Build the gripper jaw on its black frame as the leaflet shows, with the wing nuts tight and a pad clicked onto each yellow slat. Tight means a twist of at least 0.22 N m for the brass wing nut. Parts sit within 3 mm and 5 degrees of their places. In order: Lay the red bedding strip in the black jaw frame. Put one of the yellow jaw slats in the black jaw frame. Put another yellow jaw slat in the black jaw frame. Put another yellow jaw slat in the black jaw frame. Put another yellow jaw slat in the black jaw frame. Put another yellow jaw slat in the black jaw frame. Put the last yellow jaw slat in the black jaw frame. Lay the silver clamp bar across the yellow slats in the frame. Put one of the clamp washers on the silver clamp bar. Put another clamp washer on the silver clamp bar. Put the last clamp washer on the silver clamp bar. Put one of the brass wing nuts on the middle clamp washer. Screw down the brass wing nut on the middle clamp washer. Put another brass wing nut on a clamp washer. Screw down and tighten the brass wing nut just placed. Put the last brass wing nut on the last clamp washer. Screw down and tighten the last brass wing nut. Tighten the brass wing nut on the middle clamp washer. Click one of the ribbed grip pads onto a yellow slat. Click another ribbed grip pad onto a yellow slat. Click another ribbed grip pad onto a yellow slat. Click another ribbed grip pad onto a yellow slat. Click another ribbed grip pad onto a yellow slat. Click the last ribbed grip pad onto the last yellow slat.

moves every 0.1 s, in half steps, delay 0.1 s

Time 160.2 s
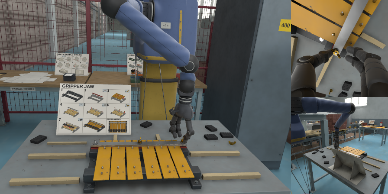C517 R551625500500600499450501586039t500468676i515529678m485529678e466475522

R469498537499468501500e453522510
R490500544500468500500t500504499e483508503
R518498538500468500500
R538500530500468500500t500504499
R547494502500466500500
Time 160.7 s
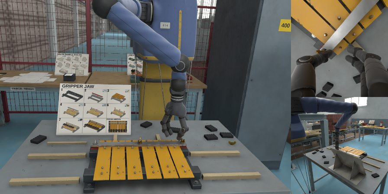C517 R545626507500600499427501568038t500469677i515529678m485529678e459476523

R543498480501466501500
R529498461500468500500t500497501e524516496
R509498449500468500500t500496501e503524500
R483500449500468500500t500496501
R465498459500468500500t500497501
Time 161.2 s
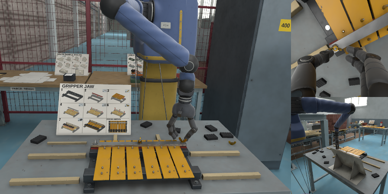C517 R553626501500600500409500542036t500471676i515529678m485529678e466477522

R453494478497468500500t500499501
R452496503497468500500e448514510
R463498525500468500500t500502499e450524510
R479500538500468500500t500504499e472508503
R507498544500468500500t500504499
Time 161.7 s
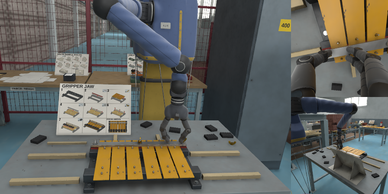C517 R542626496500600499401501513041t500466678i515529678m485529678e457477523

R531498537500468500500
R547498519501466501500
R552498496501466501500
R545498472500466500500t500497500
R531498455500468500500t500496500
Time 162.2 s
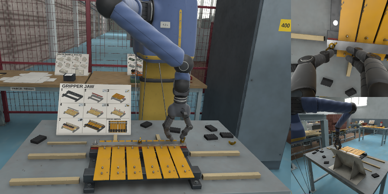C517 R548626502500600500401500483035t500472676i515529678m485529678e463476522

R507496448500468500500
R486496452499468499500t500498500
R468498467497468500500e482502501
R458498486497470500500t500502500e462512504
R462498507500472500500e462512504
